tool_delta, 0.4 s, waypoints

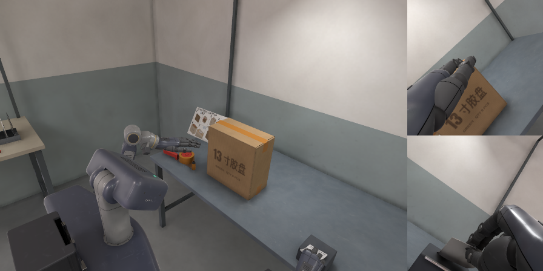R 443 869 662, 56 50 66, 32 -87 38, 0, tips 15 41 123, 22 51 126, 5 53 125, -12 46 121, -27 49 109. L -88 615 940, 40 91 12, -87 42 -27, 29, tips 55 -104 74, 27 -143 97, 4 -153 102, -18 -145 97, -40 -123 85. Base. Camera 996, 1 46 89, 100 -2 0

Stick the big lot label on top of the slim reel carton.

R501532452500500500500t501510496i499492497m500497498r500500500l500500500 L500500500500500500499i500500500m500500500r500500500l500500500 B500500500
